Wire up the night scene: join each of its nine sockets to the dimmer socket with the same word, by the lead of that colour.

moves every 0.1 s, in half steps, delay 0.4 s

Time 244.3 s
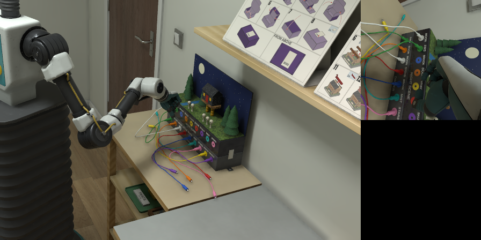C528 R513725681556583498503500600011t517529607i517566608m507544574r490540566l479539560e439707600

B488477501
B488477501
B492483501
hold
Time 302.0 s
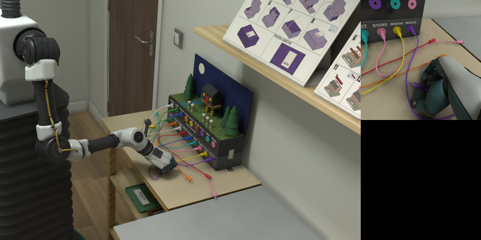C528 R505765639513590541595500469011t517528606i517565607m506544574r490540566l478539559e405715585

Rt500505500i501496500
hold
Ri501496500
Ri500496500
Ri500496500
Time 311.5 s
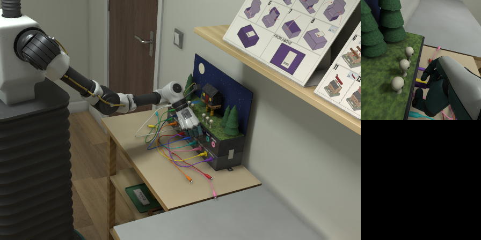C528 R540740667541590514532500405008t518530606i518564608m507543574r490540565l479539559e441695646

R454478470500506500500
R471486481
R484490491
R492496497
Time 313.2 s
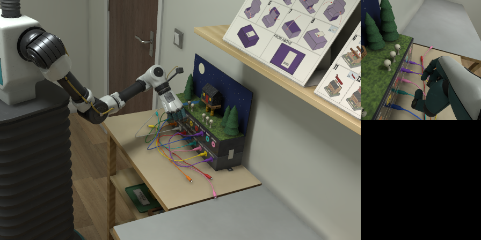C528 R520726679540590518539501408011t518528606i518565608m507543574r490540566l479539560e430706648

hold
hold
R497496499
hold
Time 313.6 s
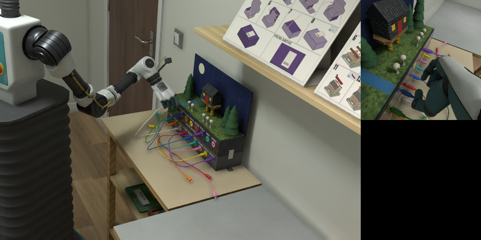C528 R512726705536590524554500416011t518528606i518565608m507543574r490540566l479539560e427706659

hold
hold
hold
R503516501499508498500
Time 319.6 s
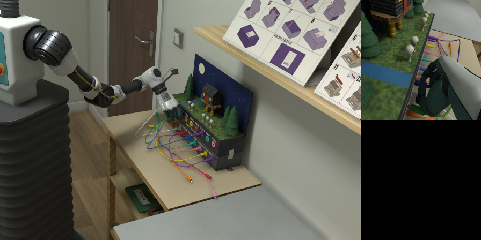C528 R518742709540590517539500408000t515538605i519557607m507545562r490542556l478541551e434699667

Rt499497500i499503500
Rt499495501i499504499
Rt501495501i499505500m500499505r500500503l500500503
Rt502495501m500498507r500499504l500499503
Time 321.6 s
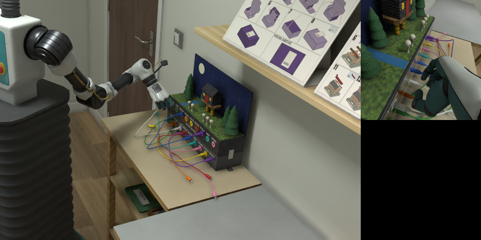C528 R507734716540589521546500411011t518528606i518566608m506543574r490540566l479539560e425702668

R452492448498470501500
R444492434498458501500
R444500421498450501500
R450506414498446501500
R461512416498450501500
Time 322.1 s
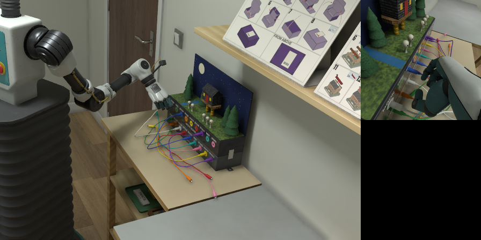C528 R505734714538590522550500414011t518528606i518566608m506543574r490540566l479539560e422705665

R471514425498458501500
R478514444500470500500
R483510462500480500500
R490504480
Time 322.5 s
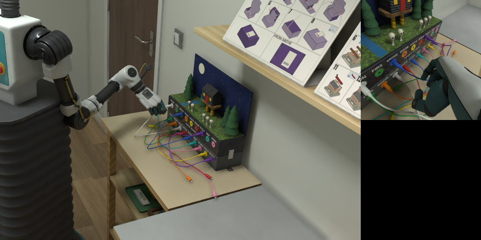C528 R494734700529590532575500433011t518528606i518566608m506543574r490540566l479539560e410716644

R495500493
hold
hold
hold
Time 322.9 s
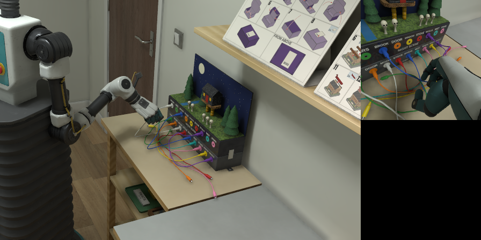C528 R489737688520590538588500452011t518528606i518566608m506543574r490540566l479539560e406720624

hold
hold
R499498503
hold
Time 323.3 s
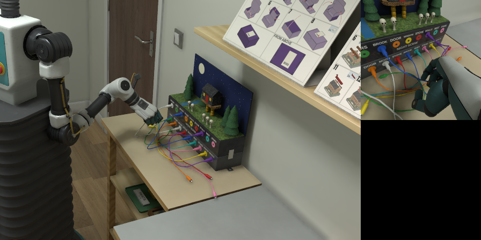C528 R489738687520590538588500453011t518528606i518566608m506543574r490540566l479539560e406720623

R499498503
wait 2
R515492499494498502500
R533484498489496504500
R561472496480492510500
R578466496473490513500
R578466496473490513500
R563470497478492511500
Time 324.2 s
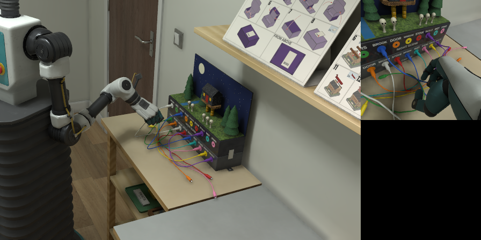C528 R491737686519591536589500454011t518528606i518566608m506543574r490540566l479539560e408720623

R542478497485494506500
R526482496491496504500
R512490498
hold
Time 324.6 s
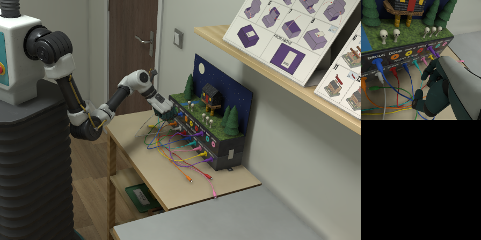C528 R505732685509597522591500459011t518528606i518566608m506543574r490540566l479539560e427716626

hold
hold
B501504501
B503515503
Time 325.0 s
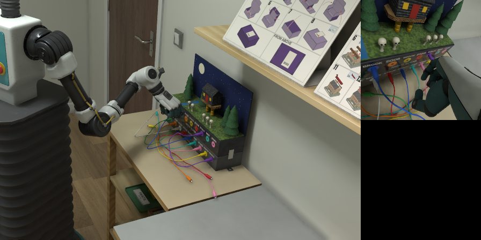C528 R510730684506598516592501462011t518528606i518566608m506543574r490540566l479539560e435713629

B506531507
B509545510
R487492511 B511551512
B511551511
B510546510
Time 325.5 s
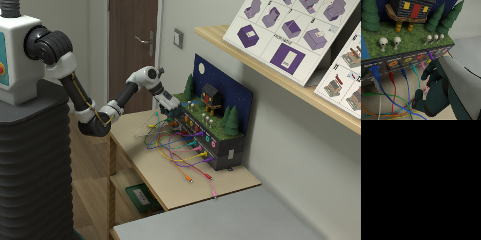C528 R509730685506598517592501462011t518528606i518566608m506543574r490540566l479539560e433713631

B507533507
B503516504
hold
hold
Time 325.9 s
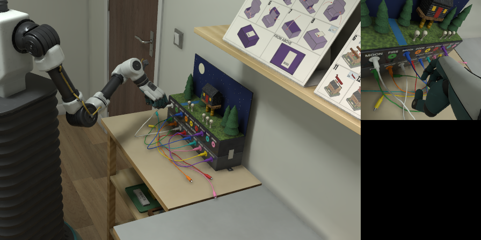C528 R490729706506598517594500465011t518528606i518566608m506543574r490540566l479539560e418713648

R503500497500500500500
R493496505
hold
hold
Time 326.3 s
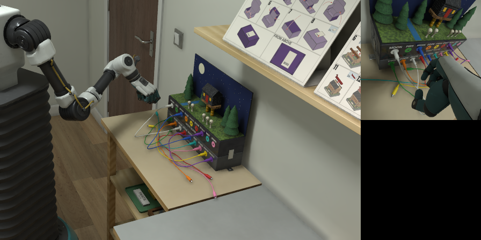C528 R483729714506598516594500466011t518528606i518566608m506543574r490540566l479539560e412712653

hold
hold
hold
hold
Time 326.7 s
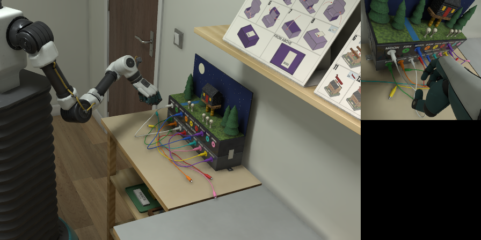C528 R484730712506598516594500466011t518528606i518566608m506543574r490540566l479539560e412713654

hold
Rt500499502i499502503m500500501
Rt500491511i499512512m499502515
Rt502476517i502527517m498515536
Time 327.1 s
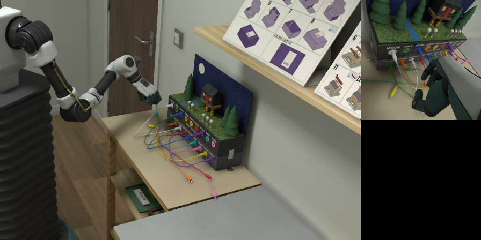C528 R484730713506598517594500466011t518528606i518566608m506543574r490540566l479539560e412713654

Rt500467514i503533511m499547546
Rt499471505i506522503m501558532
Rt497484500i505509500m502541512
Rt497493499i504505500m501521501
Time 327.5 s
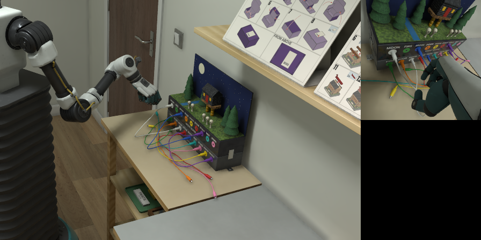C528 R484730713506598516594500466016t518526610i517570614m506543579r490540566l479539560e412713654

hold
hold
Rt500510501i500491501m500490500
Rt500512501i500488501
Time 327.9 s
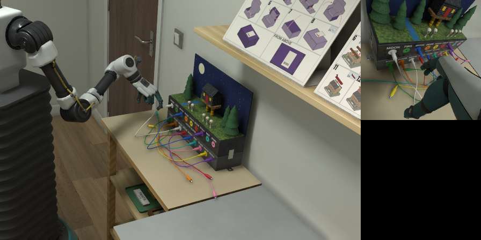C528 R484730713506598516594500466095t517490624i522603625m506598626r490540566l479539560e412713654

Rt500514501i500488500m500489500
Rt500512500i500490500m500489500
Rt500503500i499500500m500498500
Rt501521499i499491500m500490499r500500498l500501498
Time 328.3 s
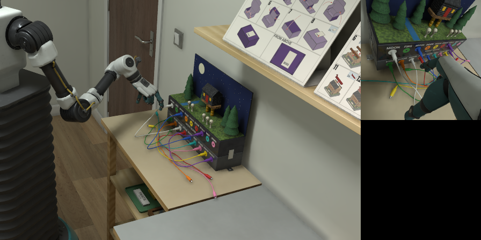C528 R484730713506598516594500466096t515491624i524602625m506603626r490540566l479539560e412713654

Rt500503500i500497500m500495500r500501500l501500500
Rr500500501
R499496498499500498500t499503500i501491500m500490500r500500501l500500501
R506498493499500492500t500510500m500488500
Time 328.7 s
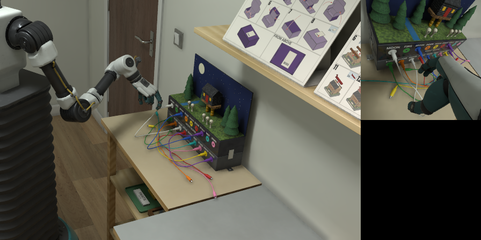C528 R484730713506598516594500466068t515506625i524589626m506589626r490540566l479539560e412713654

R514500486498498484500i500490500m500488500
R523502476497498471500t500510500i500488500m500489500
R528504472497496458500t500505500i500493500m500494500
R531508469498496449500t500503500i500493500m500496500
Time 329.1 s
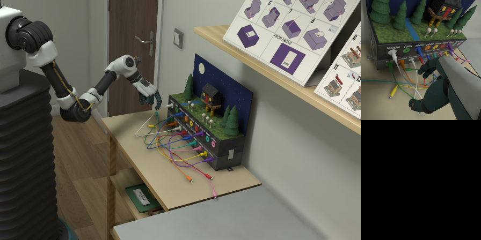C528 R484730713506598516594500466055t515512625i524583626m506582626r490540566l479539560e412713654

R528516472496496446500t500503499i500496499m500498499
R525528475496496446500t501511497i499492498m500494498r500500498l501500498
R518538485497496448500t500502499i500499499m500499499r500500499l501500500
R510548492498496451500t500506499i499497499m500497499r500500499l500500499
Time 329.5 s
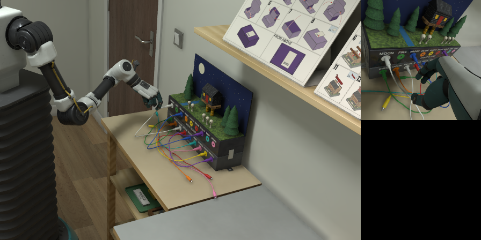C528 R489730708523596515593483467028t515525625i524568626m506567626r490540566l478539560e409714648

R505552496497496458500t499496502i500503501m500503501r500500501l500500501
R505552496498496473500
R512544491501498485500
R520534479t500499500
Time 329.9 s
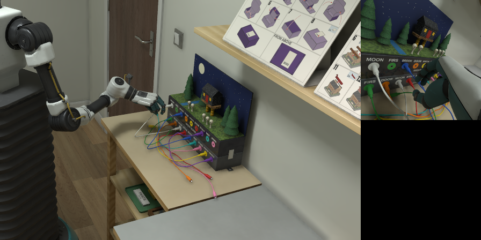C528 R496735703555582513581450471015t516532623i523562625m506563624r490540565l479539559e403716639

R526522473499500498500
R523516472
R517510476
R512504482
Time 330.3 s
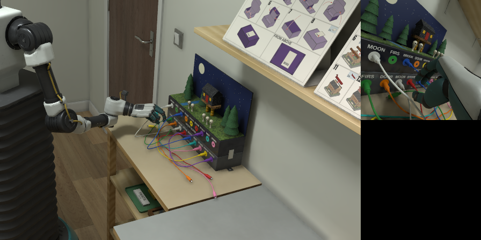C528 R498745702571570513570434473021t515528625i523565625m506565625r490540566l479539560e401716638

R506500489
R503500497
hold
hold
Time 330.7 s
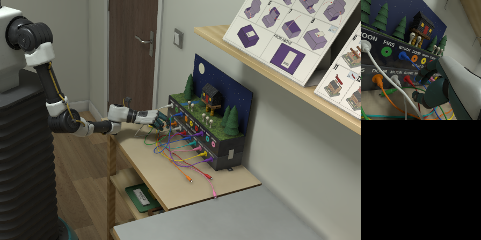C528 R503749697571569513570433474022t515528624i523565625m506566625r490540566l479539560e404715635

R498496501
hold
R504502500
R512510504
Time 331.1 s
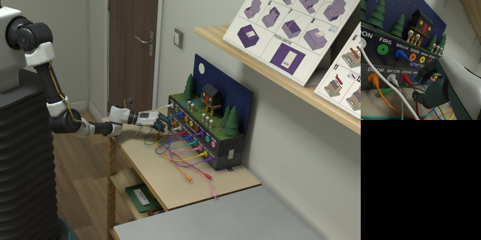C528 R504750695571569513570433474022t515528624i523565625m506566625r490540566l479539560e405715634

R517514504
R517514506
R514512503
R510508503t500504500i500496500m500497500
R503502503t500505500i500495500m500495500
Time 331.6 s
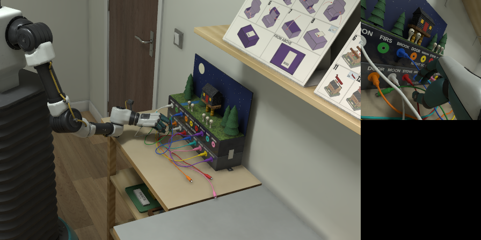C528 R505752696571569513570433474022t515528624i523565625m506566625r490540566l479539560e406714635

Rt500505500i500495500
R498498501t500505500i500494500m500495500
Rt500505500i500495500m500495500
Rt500505500i500494500m500495500
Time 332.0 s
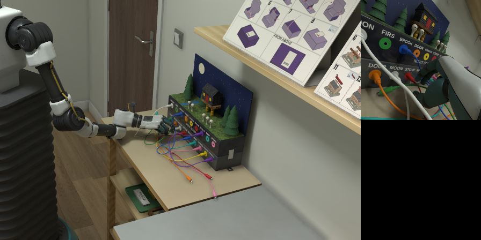C528 R508754696571569513570433474018t515530624i523563626m506564625r490540566l479539560e408714638

Rt500505500i500494500m500495500
Rt500505500i500494500m500495500
R498496501t500505500i500493499m500495500
R493492503t500507500m500495500
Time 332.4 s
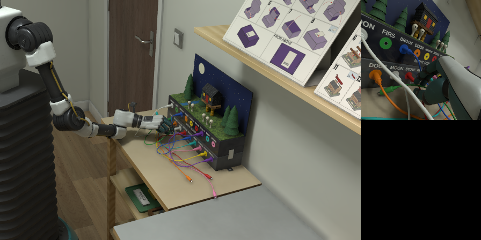C528 R508754696571569513570433474005t515537625i523556626m506557625r490540566l479539560e408714638

R486484503t500507499m500495499
R474474506t500506498m500498499
R464466507t501516495i497491497m500492496r500500498l500500498
R458460514t502524491i496488495m499489494r500500497
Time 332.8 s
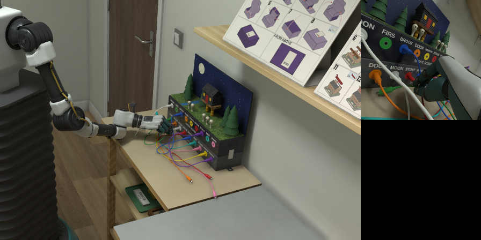C528 R508754696571569513570433474000t515540625i524550626m506552626r490540566l479539560e408714638

R460458518t502527490i495487495m498488494r500500497l501500497
R464456518501500502500r500500497
R469452514502498506500t503525490m500489494r500500497l501501498
R479446506505498518500r500500497l500500498
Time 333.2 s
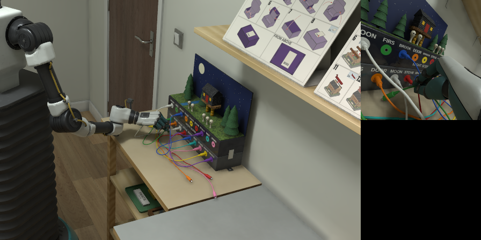C528 R503750697571569513570433474000t515542626i525549625m507550626r490540565l479539558e405715636

R489440500510498531500r500500497l500500498
R495438493512498542500l500500498
R495440493512496547500r500501497l500501498
R494446496510496541500l500501498
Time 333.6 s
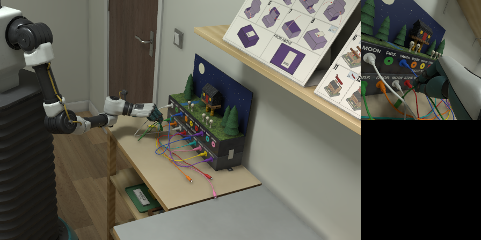C528 R497741700569571514572436473000t515544625i525551626m506546624r490540561l479540556e401716635

R494456496506498532500
R495468498504498522500r499501499l500501499
R496476500503500514500l500501499
R497484499r500501499
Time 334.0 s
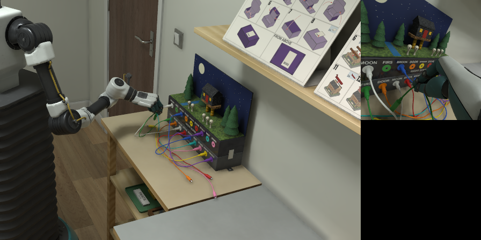C528 R495730699547586522587460471000t516544625i525550626m507546624r490541558l479540553e406713630

Rr500502499
R498496501
hold
hold
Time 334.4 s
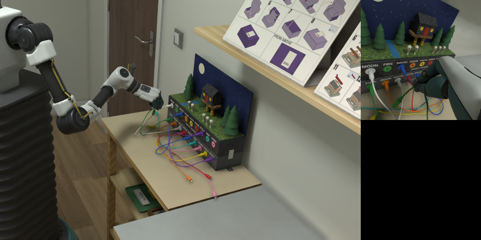C528 R494725699534591525592474470000t516544625i525550626m507546624r490542557l478541551e414709627

R487498494
R471498486
R449498475499500503500
R435496470500502506500
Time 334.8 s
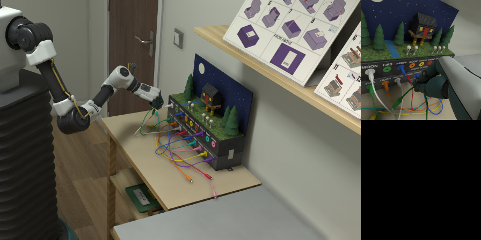C528 R494725699534591525592474470000t516544625i525550626m507546624r490543556l478542551e415709627

R425500473502506510500
R423506483501508513500
R427516507499510513500
R432526529499510515500
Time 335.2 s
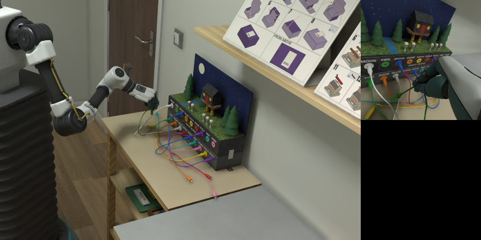C528 R487725695533591525592475470000t516544625i525550626m507546624r490543556l478542551e412709623

R441532546500510517500
R447536552498510518500
R459546548500510517500
R469560536499510515500
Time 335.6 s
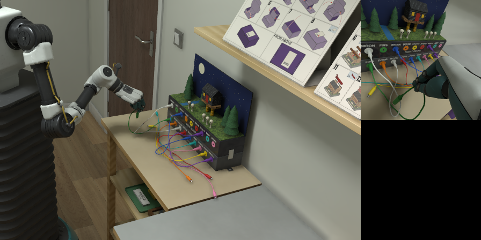C528 R472727693527593524592482465000t516544625i525550626m507546624r490543556l478542551e401713623

R481572518499510515500
R494576500501508513500
R502576482501506508500
R506572470
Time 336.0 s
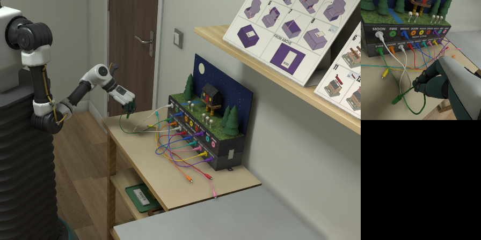C528 R462736703518596522591493458000t516544625i525550626m507546624r490543556l478542551e387719641

R507560467
R507544469
R504530477
R502520484
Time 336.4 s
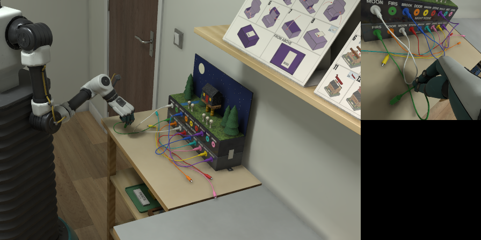C528 R461751702512597521589500454000t516544625i525550626m507546624r490543556l478542551e385720642

R502508493
hold
hold
hold
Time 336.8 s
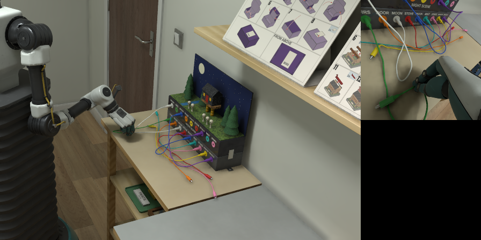C528 R462760696511597521589500453000t516544625i525550626m507546624r490543556l478542551e385719634

R500496496500498500500
R504498488500496500500
R510498477500490500500
R514498471500486500500
R517498466500484500500
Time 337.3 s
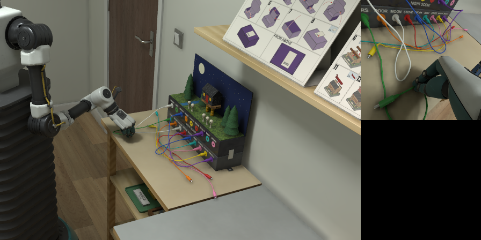C528 R463761695511597521589500454000t516544625i525550626m507546624r490543556l478542551e386719633

R517498466500484500500
R514498471500486500500
R510498477500488500500
R507498484
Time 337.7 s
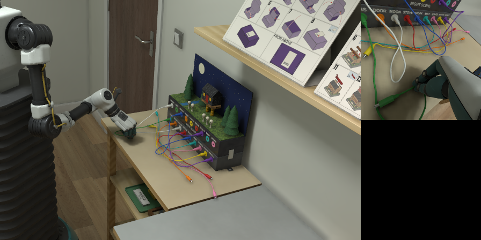C528 R465761691510597522591500459000t516544625i525550626m507546624r490543556l478542551e389717626

R505498490500496500500
R503498497
hold
hold
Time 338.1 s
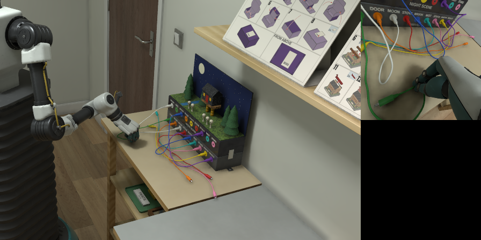C528 R468761685508597523595500468000t516544625i525550626m507546624r490543556l478542551e394712615

hold
hold
Rt502522491i496489495m498493496r500500501
Rt500508496i498498498m499502499r500499502l501498502
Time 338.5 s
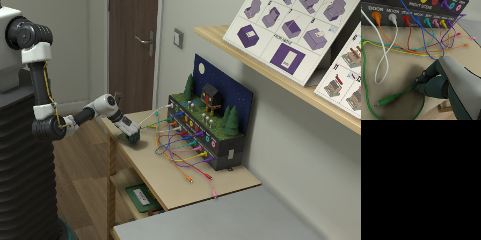C528 R468761683507597523595500469000t516544625i525550626m507546624r490543556l478542551e396711613

Rt500491499i500511501m500514501r500499505l500499504
Rt500486499i500515501m501518502r500498505l500499505
Rt499483500i500515499m500519503l500499504
Rt499490500i499508499m500508501r500500502l500500502
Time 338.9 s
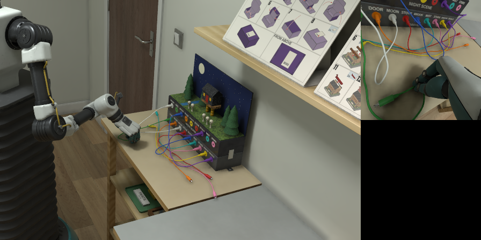C528 R468761684507597523595500469000t516544625i525550626m507546624r490543556l478542551e396711613

Rt500497500i499501499m500501500r500500502l500500502
Rr500500502
R499486503r500500502l501500502
R498466505500498500500r500500502
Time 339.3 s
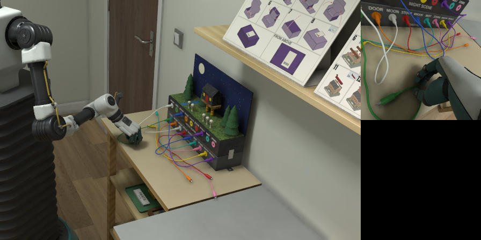C528 R468761684507597523595500469016t515532624i525563626m507563626r490541562l478540556e396711613

R497448510502484499500
R498442516504460499500r500499501l500499501
R495446521508448499500r500499501
R494456524508450499500
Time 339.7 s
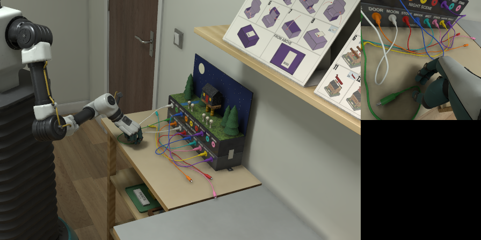C528 R468760684507597524595500469020t515529624i524564625m507564625r490541564l478540559e396711613

R493468522506460500500
R495476519504472500500
R495484515503482501500
R497492510
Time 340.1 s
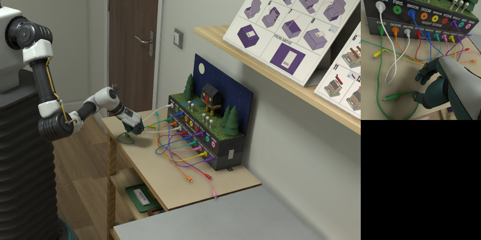C528 R468750687501596528600500495020t515529624i524564625m507564625r490540566l478539560e404703603

hold
hold
hold
hold
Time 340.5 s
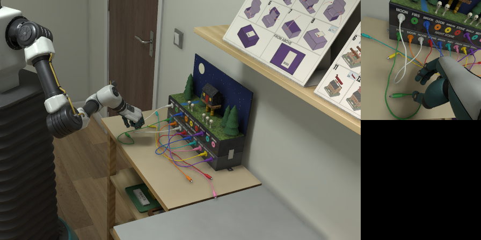C528 R467746690496595530599500513020t515529624i524564625m507564625r490540566l478539560e414694597

hold
hold
R500498504
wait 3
Rt500499501i500502501m500500499
Rt499491502i499512503m499493494
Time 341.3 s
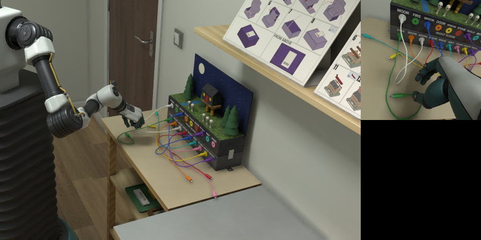C528 R467746690496595531599500513020t515529624i524564625m507564625r490540566l478539560e414694597

Rt499476502i497527502m499482477
Rt500466499i495534498m499481462
Rt501469497i495527496m502490464
Ri494514496m501499477
Ri496505498m500500489
Rm500499494
